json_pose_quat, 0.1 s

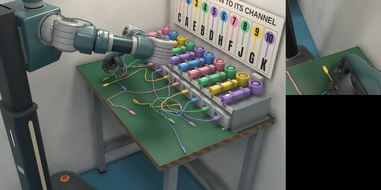R 386 -53 58, -15 -20 -97, -33 93 -14, 11, tips 17 29 106, 18 66 107, 6 44 74, -10 40 66, -21 38 59. Base. Camera -626 -1095 892, 64 54 -55, 65 -76 0
{"arm": {"position": [0.386, -0.053, 0.058], "rotation": [0.091, 0.161, -0.979, 0.086], "gripper": 0.011, "thumb": [0.017, 0.029, 0.106], "index": [0.018, 0.066, 0.107], "middle": [0.006, 0.044, 0.074], "ring": [-0.010, 0.040, 0.066], "little": [-0.021, 0.038, 0.059]}, "base": [0.000, 0.000, 0.000]}

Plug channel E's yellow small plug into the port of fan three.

{"arm": {"position": [0.377, -0.042, 0.040], "rotation": [0.099, 0.030, -0.993, 0.049]}}
